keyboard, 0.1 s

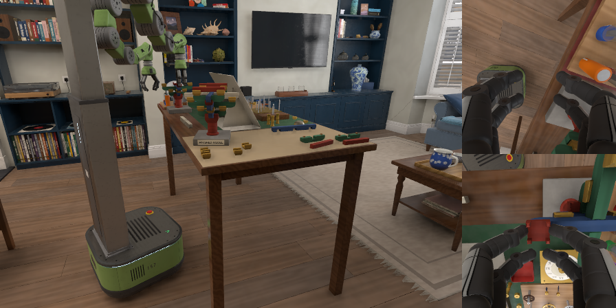R -317 149 1798, 0 100 0, -33 0 95, 25, tips 18 -21 146, 18 20 146, -18 12 143, -18 -12 143. L -556 188 1921, 0 100 0, 78 0 63, 44, tips 18 30 146, 18 -30 147, -18 -30 146, -18 30 146. Base. Camera 1158, 0 33 94, 100 1 0

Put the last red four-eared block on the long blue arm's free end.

R> x15
